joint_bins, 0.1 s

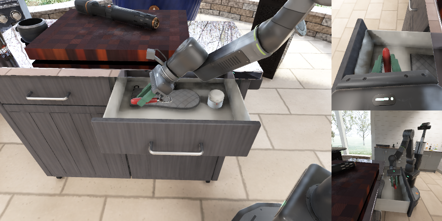R joints -4 42 91 -112 -36 -105, 672 190 849, 41 58 -71, 82 -57 0, 22. Torso joints 312. Camera 221 502 1298, 54 -51 -68, -69 -73 0

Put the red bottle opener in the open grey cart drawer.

127 131 129 133 130 123 3 128
